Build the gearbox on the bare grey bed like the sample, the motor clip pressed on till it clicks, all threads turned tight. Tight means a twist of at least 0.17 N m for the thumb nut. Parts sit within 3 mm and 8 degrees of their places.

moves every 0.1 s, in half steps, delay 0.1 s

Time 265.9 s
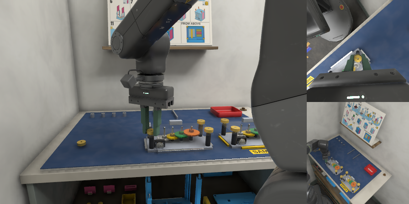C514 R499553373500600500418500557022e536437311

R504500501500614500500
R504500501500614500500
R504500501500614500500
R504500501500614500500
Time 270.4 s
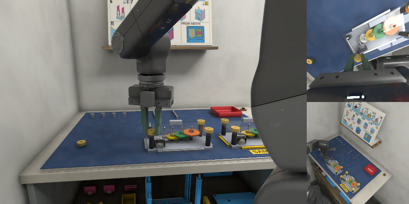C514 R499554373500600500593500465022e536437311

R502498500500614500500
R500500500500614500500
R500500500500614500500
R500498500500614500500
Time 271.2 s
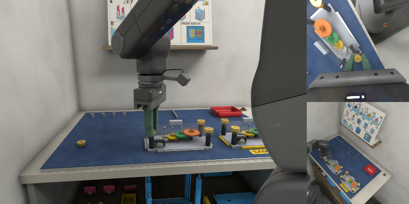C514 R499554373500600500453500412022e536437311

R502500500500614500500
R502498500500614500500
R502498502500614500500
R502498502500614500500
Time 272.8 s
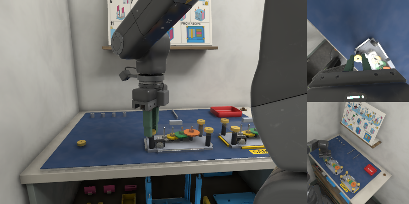C514 R499554373500600500547500588022e536437311

hold
R504500501500502498510
R504500501500494498508
R504498501500454500500
R504498501500410500500
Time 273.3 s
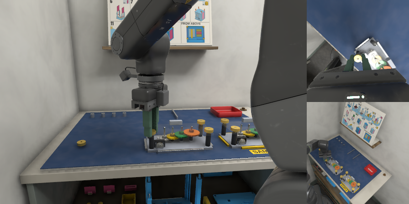C514 R499554373500600500547500588022e536437312

R502500498500388500500
R500500498500384500500
R502500500500384500500
R502500500500384500500
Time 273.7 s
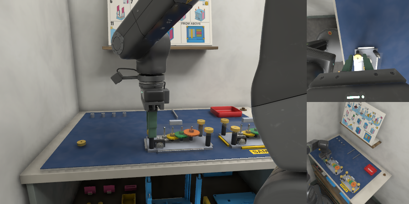C514 R499554373500600500475500597030e536437311

R502500498500384500500
R500498498500384500500
R500498500500386500500
R502500500500386500500
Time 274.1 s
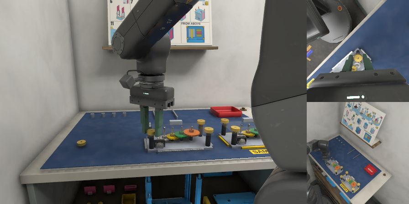C514 R499554373500600500410500544030e536437311

R502500500500384500500
R502500500500384500500
R500500498500386500500
R500500498500386500500
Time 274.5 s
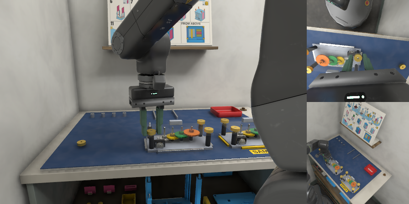C514 R499554374500600500408500461030e536437312

R502498500500384500500
R502498500500384500500
R502500500500384500500
R500500498500384500500
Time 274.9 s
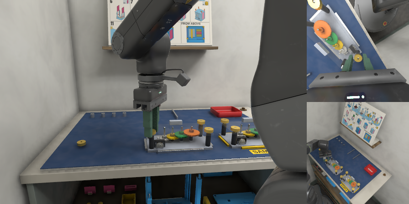C514 R499554373500600500469500405030e536437312

R502500498500386500500
R502498500500386500500
R502498500500384500500
R500500500500392500485
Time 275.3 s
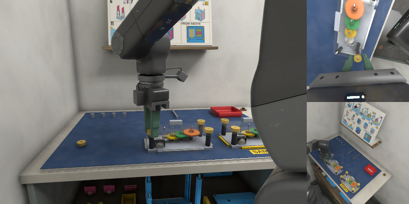C514 R499554373500600500552500414030e536437312

R500500498500430500500
R502500500500480500500
R502498500500544500500
R502498500500594500500
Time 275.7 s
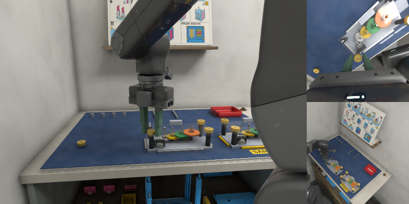C514 R499554373501600500587500451024e536437312

R500498498500616500500
R500498498500620500500
R500498500500620500491
R502498500500620500500
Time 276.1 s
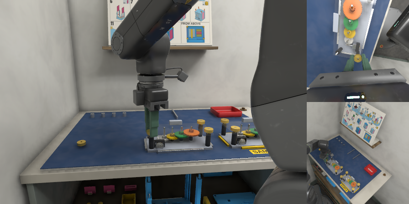C514 R499554373500600500527500404022e536437312

R502498500500622500500
R502500500500622500500
R502500500500620500500
R502500502500620500500
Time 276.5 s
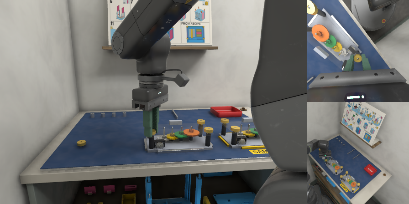C514 R499554373500600500442500419022e536437312

R502498502500620500500
R502500502500620498500
R502500502500620498500
R504500503500620500500
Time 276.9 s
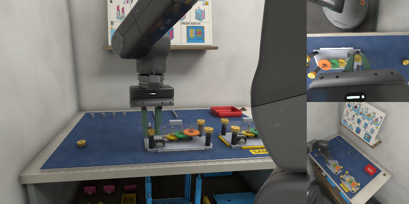C514 R499554373500600500400500494022e536437312

R504500503500620500500
R504500503500614498500
R504500503500574498500
hold
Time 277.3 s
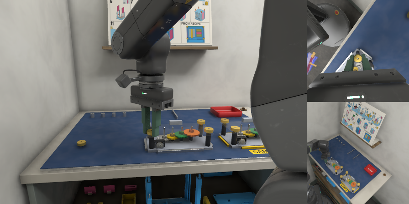C514 R499554373500600500431500572022e536437312

hold
hold
R502498500502502500510
R502498500502502500508
hold
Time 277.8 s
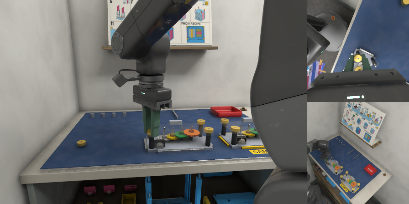C514 R499554373500600500439500579023e536437312

hold
R502492500
R502476500
R490466501500484500500
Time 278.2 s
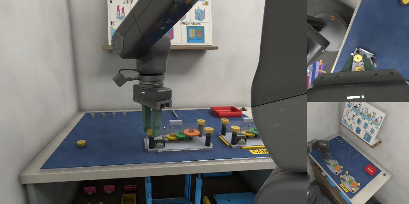C514 R499553374500600500440500580031e536437311

R467468503500454500500
R444482508500424500506
R428500510500406500500
R420514510500398500500
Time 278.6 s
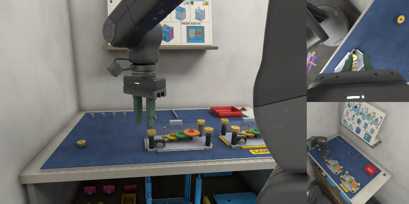C514 R492547374500600500418500557031e536437311

R417520512500394500500
R417520512500394502500
R420520510500394502500
R420520510500394500500
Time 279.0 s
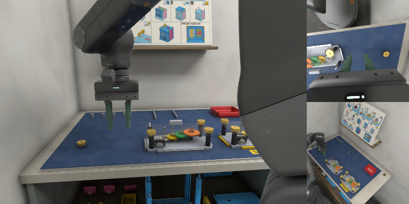C514 R474551377500600500401500484037e523440318

R420520510500394500500
R422522511500396502500
R428522510500402502500
R442522508500422502500
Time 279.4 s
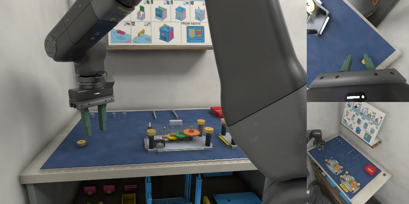C514 R457556379500600500442500419037e510446324

R461520504500446502500
R479514503500468500500
R492504501
hold
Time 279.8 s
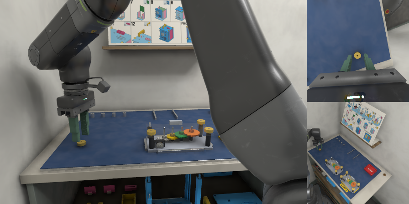C514 R447560381500600500482500402037e503450327

R502498498500500502500
hold
hold
R504510501
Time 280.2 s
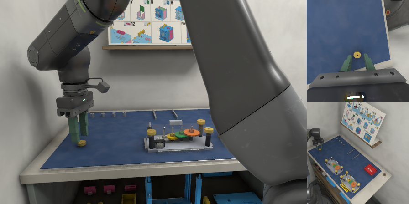C514 R447560380500600499484499401037e503450327

R504522501
R504524501
R502520500502500500463
R502512500
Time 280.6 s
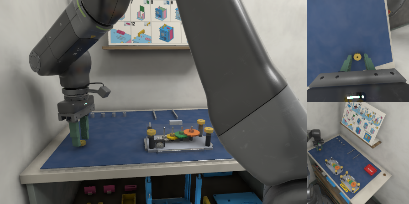C514 R447564381500600499483499401037e501451328

R502504498500500500500
hold
hold
R500490500
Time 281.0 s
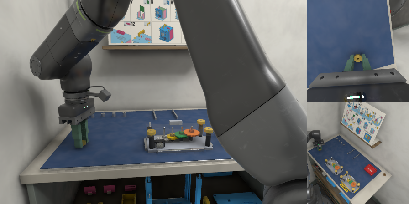C514 R447566381500600500483500401022e501452328

R504480501500496500500
R520466503500476500500
R540458506500452500500
R561460511500426500500
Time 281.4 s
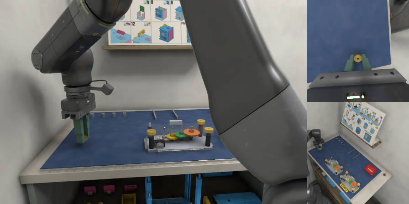C514 R450561381500600500496500400022e503450327

R575468513500406500500
R583476514500398500500
R583480514500398500500
R583480514500398500500
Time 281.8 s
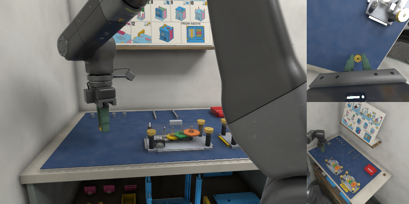C514 R466554384500600500560500420022e514445325

R583480514500396500500
R583480514500396500500
R583482514502398500500
R579484514502404500500
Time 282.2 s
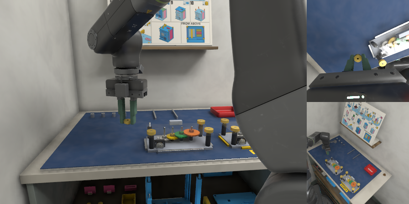C514 R483550387500600499599500484022e524441323

R569488510500414500500
R549496507500434498500
R532502505500458498500
R516504502500480500500
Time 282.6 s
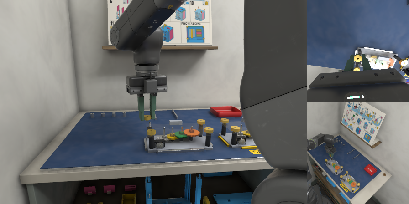C514 R496549390500600500592500539022e531439321

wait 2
R500498498500500500500
hold
R502502500
R502506500
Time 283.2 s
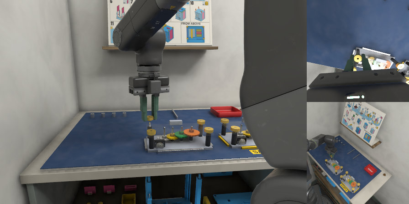C514 R497549390500600500590500544022e531439321

R502512498
R500516498
R500512500
hold
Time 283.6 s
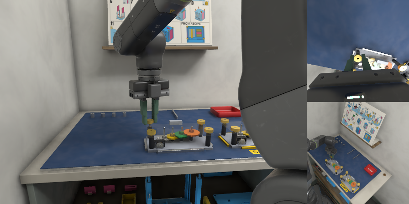C514 R497552390500600500590500543022e530440322

R502498498
hold
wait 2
R502500500
R502504500500508500500
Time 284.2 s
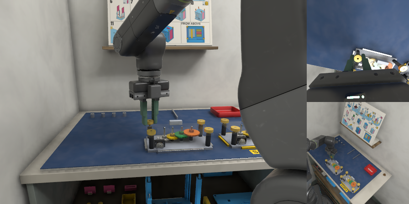C514 R497552390500600500590500543022e530440322

R500504500500548500500
R500500500500592500500
R500500500500614500500
R500500500500620500500
